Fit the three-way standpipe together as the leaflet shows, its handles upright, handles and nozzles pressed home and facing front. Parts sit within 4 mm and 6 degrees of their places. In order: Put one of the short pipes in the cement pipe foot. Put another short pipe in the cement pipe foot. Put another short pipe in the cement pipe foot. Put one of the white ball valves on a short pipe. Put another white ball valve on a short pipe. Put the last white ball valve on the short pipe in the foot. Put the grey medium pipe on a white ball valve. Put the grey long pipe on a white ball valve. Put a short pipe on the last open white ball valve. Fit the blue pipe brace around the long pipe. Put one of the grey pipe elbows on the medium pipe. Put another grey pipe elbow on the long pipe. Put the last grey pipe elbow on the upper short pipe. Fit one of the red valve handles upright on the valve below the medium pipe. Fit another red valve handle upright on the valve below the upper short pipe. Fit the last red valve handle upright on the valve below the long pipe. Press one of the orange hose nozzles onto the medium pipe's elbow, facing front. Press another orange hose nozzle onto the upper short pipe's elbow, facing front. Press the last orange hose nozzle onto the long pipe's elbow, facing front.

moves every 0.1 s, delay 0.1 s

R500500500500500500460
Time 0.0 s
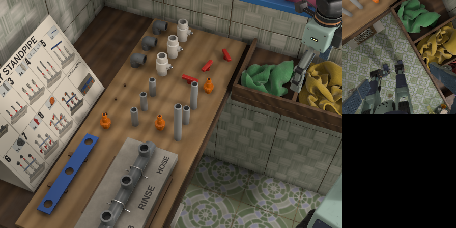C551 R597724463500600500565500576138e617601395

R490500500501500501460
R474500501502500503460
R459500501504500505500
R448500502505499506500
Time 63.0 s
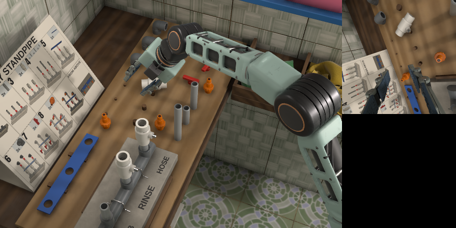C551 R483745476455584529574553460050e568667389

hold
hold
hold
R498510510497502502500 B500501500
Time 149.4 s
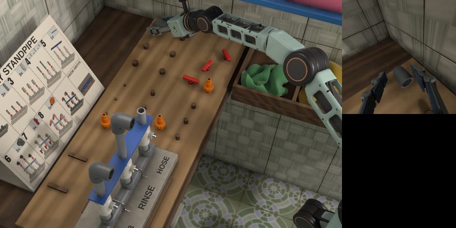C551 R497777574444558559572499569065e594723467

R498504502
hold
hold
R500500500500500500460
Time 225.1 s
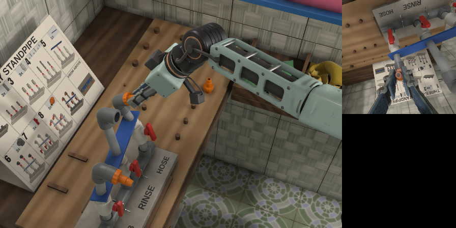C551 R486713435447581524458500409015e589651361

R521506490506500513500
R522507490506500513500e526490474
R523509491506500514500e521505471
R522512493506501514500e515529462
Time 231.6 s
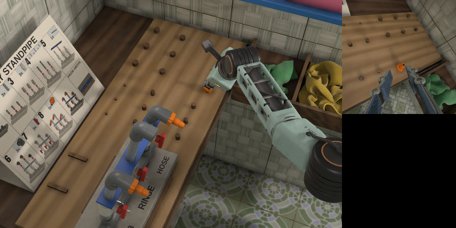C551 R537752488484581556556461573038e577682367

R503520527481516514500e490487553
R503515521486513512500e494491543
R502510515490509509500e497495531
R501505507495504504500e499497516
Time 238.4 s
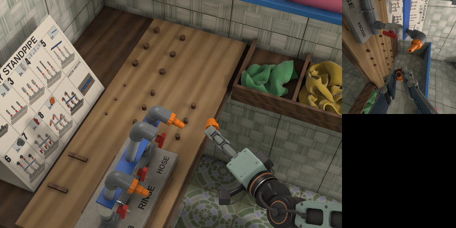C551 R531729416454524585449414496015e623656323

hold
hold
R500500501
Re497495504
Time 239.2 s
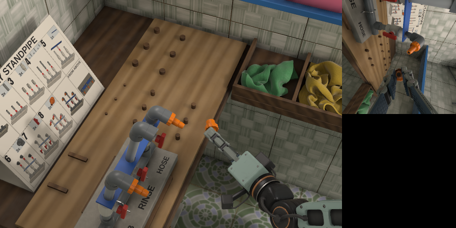C551 R532729416453523585449414495015e619649329

Re480477532
Re480480533
Re480483534
Re481485534
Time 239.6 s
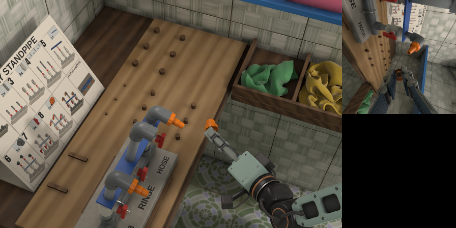C551 R531729416453523585449414495015e611639342

Re482488534
R500501500e482491535
Re485494529
hold
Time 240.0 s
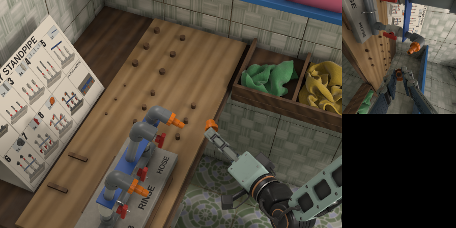C551 R531729416453523585449414496015e602633360

R500500500
hold
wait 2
R500501500501499499500e498500504
R501503500502497496500e496499508
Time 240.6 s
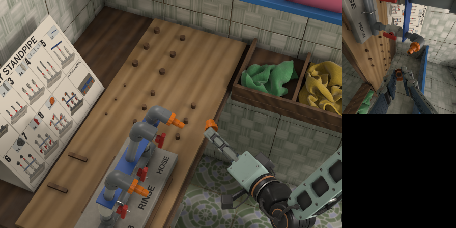C551 R531729416453523585449414496015e602633361

R501505499503494493500e495498512
R500506497505491491500e493498517
R500507494508487488500e490498522
R498506490511484485500e489498527
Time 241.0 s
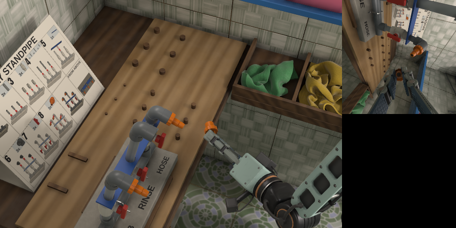C551 R532731414447524581441421484015e598632369

R497504486513482483500e489498531
R495500482516479482500e490498535
R493494477520477481500e491498537
R492488475522478483500e493498536
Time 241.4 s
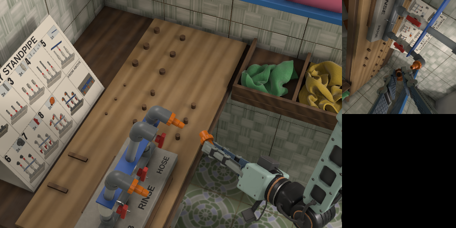C551 R530732409433524571432442456015e595632379

R492483474521479486500e497497534
R493478474520480489500e501495532
R494475475518482492500e504494530
R495475478516484495500e506494526
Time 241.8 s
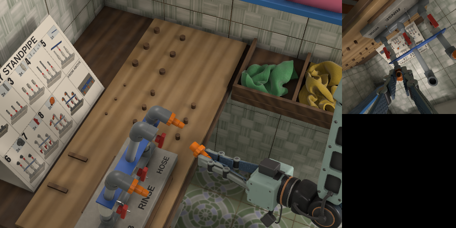C551 R527725398419522554442476422015e594630394

R497476482514487496500e507493522
R498477485511489497500e509492519
R499483489507492498500e507494514
R499490494504496500500e504497508
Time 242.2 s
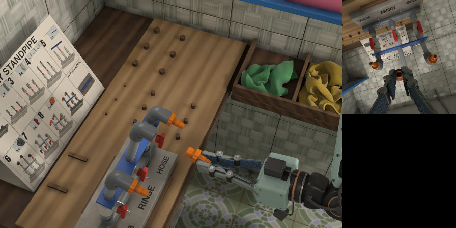C551 R525714389411518541457497410015e598626404

R500496498502498500500e501500502
hold
hold
R500501500
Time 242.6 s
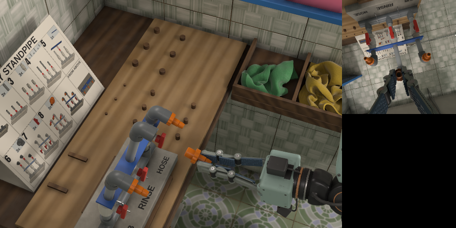C551 R525712388409517538462501408015e599625406

hold
hold
R491497504
R481494508
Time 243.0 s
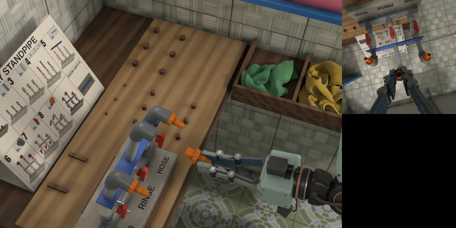C551 R525712388409517538462501408015e599625406

R477493510500501500500
R476492509
R479493507500500501500
R485495506
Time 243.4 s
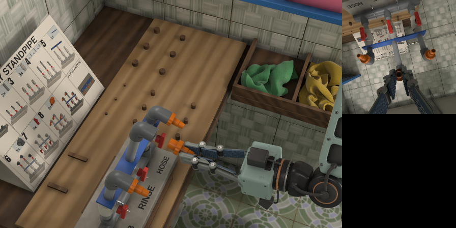C551 R515709392410517539460501408015e600624408

R492497504
hold
hold
hold
hold
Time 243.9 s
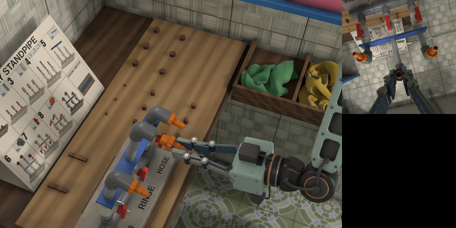C551 R512707393409517539461501408015e601624410

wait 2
R500501499
hold
R500500500
hold
R500499501
R496498503
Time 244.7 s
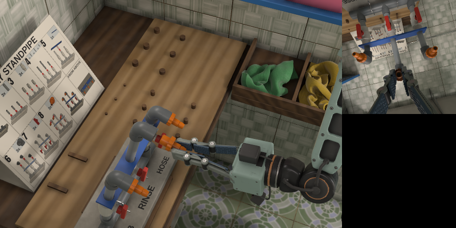C551 R512708393409517539461501408015e601624409

R492497505500499499500
R492497504
R493497503e501501505
R493498503
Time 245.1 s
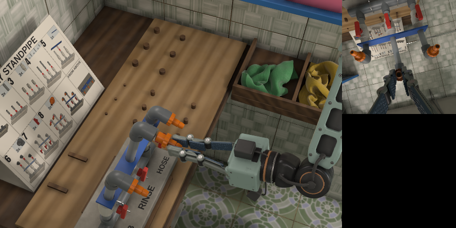C551 R509707395409517538461501408015e602623410

R492497504500500498500
R491495504499500496500
R489493504497500494500
R485492507496500492500
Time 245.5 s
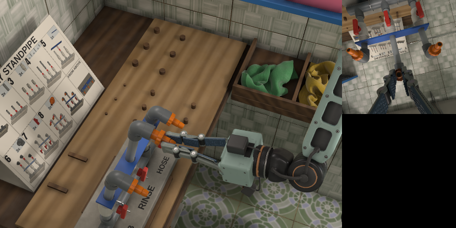C551 R506705396410520538461502408015e604622412

R482491508495499490500
R480490508495499489500
R480490508495500488500
R481491507495500489500
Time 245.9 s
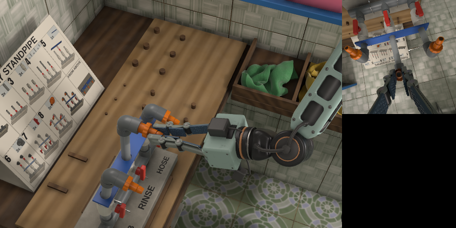C551 R497701400415538536462501408015e611617414

R481491507496499490500
R483492507496499492500
R484494507496500492500
R486495506497500493500
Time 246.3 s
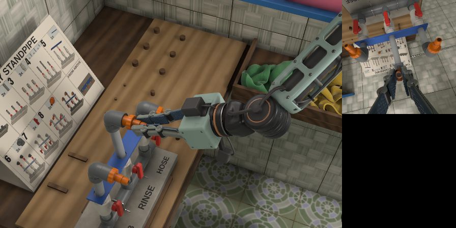C551 R490697403421551533462500407015e612616415

R486495505497499493500
R487496505497499494500
R486496506497500494500
R486496506498500494500
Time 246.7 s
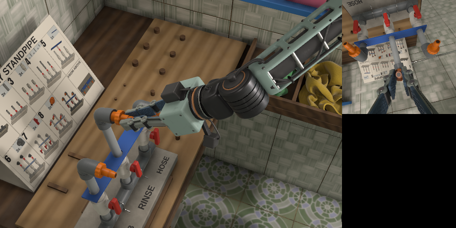C551 R484696406427562529462500407015e610619418

R486496505498500494500
R487497505498500495500
R489497505498500496500
R489498505499499496500
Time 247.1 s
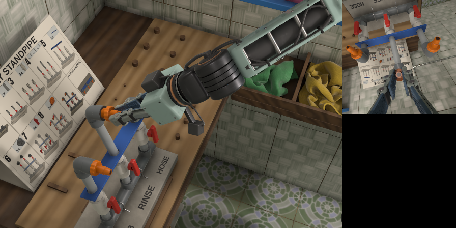C551 R479695408434570527462500407015e604624421

R488499505499499497500
R488499505499500498500
R489499505499500498500
R489500505499500498500
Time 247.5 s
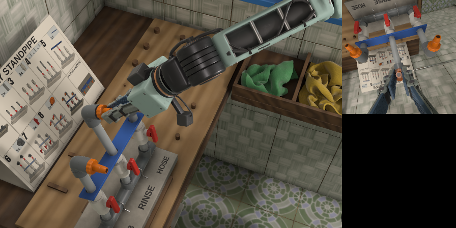C551 R475694410439576524463499407015e599630422

R488500505499500498500
R489501505499500498500
R489502505500500499500
R489502505500500499500
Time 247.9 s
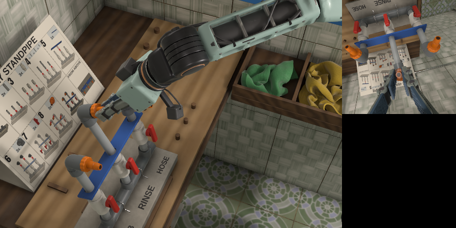C551 R471694411444580522463499407015e594635422

R489502506500500499500
R489503506499500499500
R491504505
R498503502501501502500
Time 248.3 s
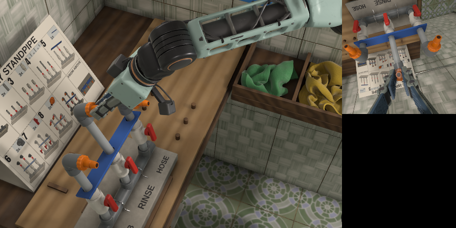C551 R468695413446582521463499407015e591639421

R506502498503501505500
R515500495504500508500e520477509
R519498494504500509500e525473506
R521498493504500509500
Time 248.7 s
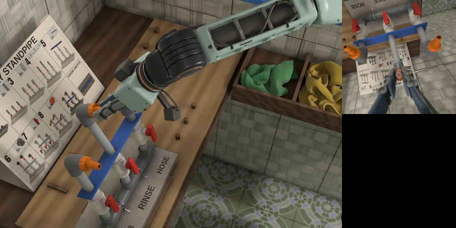C551 R471695411441577524462500407015e595634422

R521499492504500508500
R518501493503500508500
R515502494503500506500
R512502495502500504500
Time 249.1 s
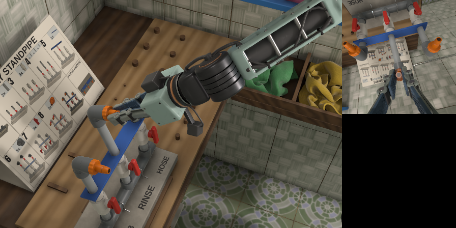C551 R479695408431566528463500407015e606623420

R509502496501500503500
R506503498501500502500
R505503499501500502500
R504502498
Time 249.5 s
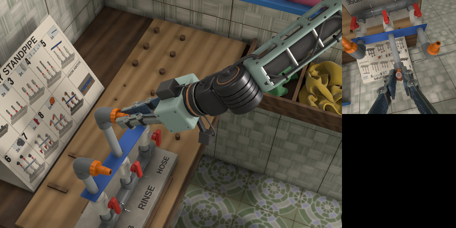C551 R483695406427561529463500407015e609619418

R503500499501500501500
R503500499501500501500
R504501499501501502500
R504500499
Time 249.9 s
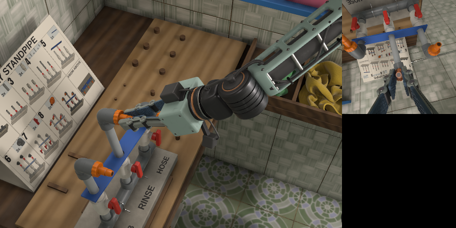C551 R485696406426560530463500407015e610618417

R503501499500500502500
hold
R501500500
hold
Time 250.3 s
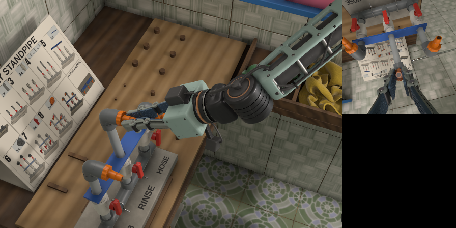C551 R486696405424558531462500407015e611618416

hold
hold
R499500500501500500510
R500500500501500500509
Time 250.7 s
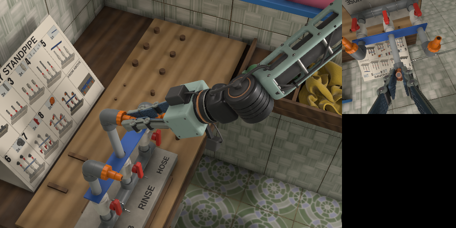C551 R486696405424558531462500407015e611617416

R500500500500500500500
hold
hold
R502501499
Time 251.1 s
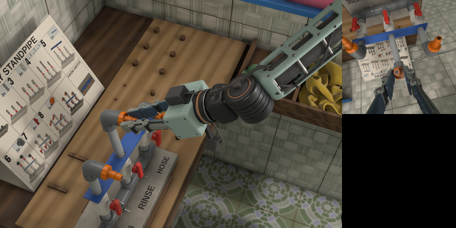C551 R486696405424558531462500407025e611618416

R504502498
R505503498
R504503498
R504502498
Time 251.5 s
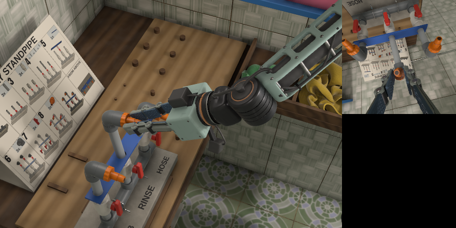C551 R488697404424558531463500407025e612617415

R505502498
R505503498
R504503498
R504503498
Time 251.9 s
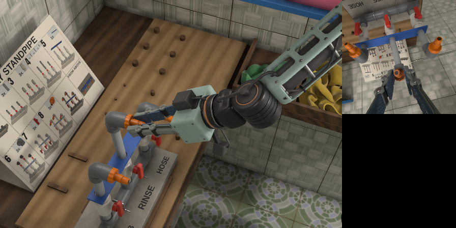C551 R490698403424558531462500407025e612616415

R504502499
R504502499
R503502499
R503502499
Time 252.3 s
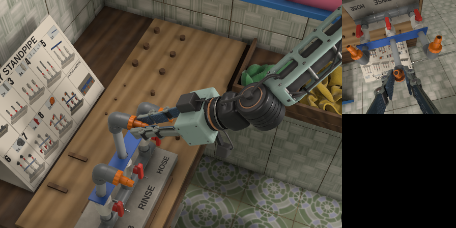C551 R491699403424558531463500407025e613616415

R502501499
R502501499
R502501499
R502501499
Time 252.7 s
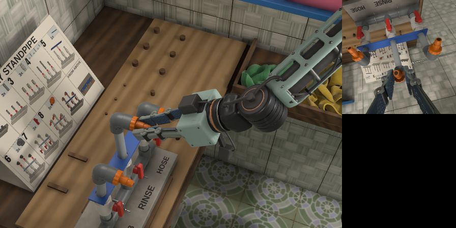C551 R492700402424558531462500407025e614615414

R502501499
R502501499
R502501499
hold
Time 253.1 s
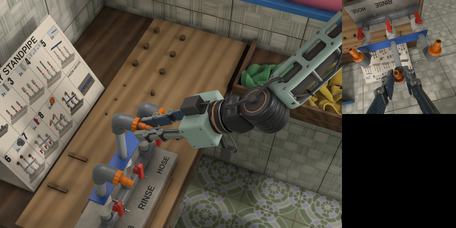C551 R493700402424558531462500407025e614615414

R501501499
R502501499
R502501499
R502501499
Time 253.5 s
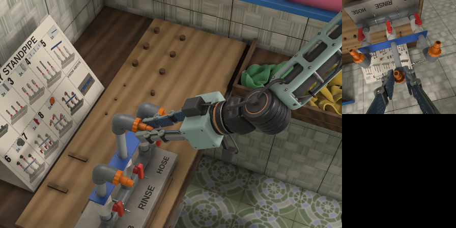C551 R494700402424558531463500407025e614615414

R502502499
R503502499
R505501499500500500540
R508499497500500500540
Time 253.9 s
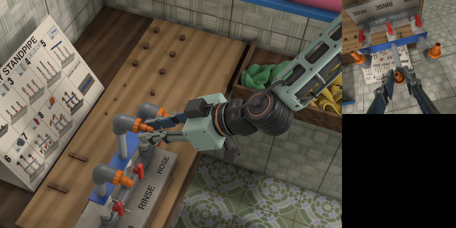C551 R495701401424558531463500407025e614615414

R513498494500500500540
R522496491500500500533
R531493488e522486493
R537491485
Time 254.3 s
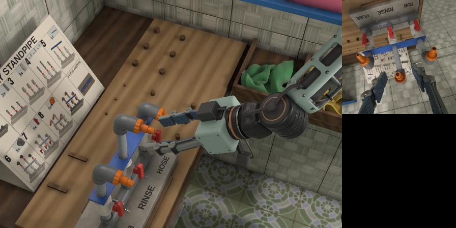C551 R505699397424557530463500407070e621610411

R538492484
R533494486
R524496491
R512498495
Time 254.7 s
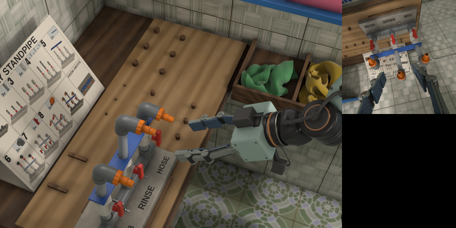C551 R517696391424557531463500407070e631605406

hold
hold
hold
hold
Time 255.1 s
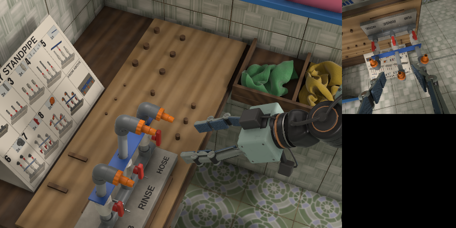C551 R519696391424557531463500407070e634604405

hold
hold
hold
hold
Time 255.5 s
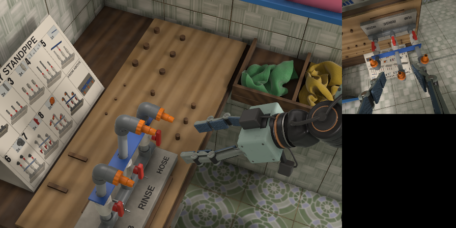C551 R519696391424558531463500407070e633604405

hold
hold
hold
hold
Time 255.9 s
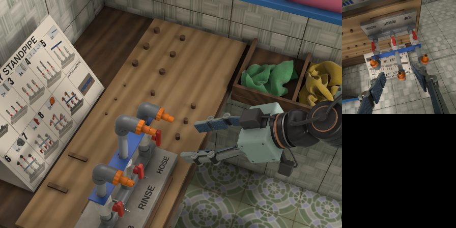C551 R519696391424558531463500407070e633604405

done
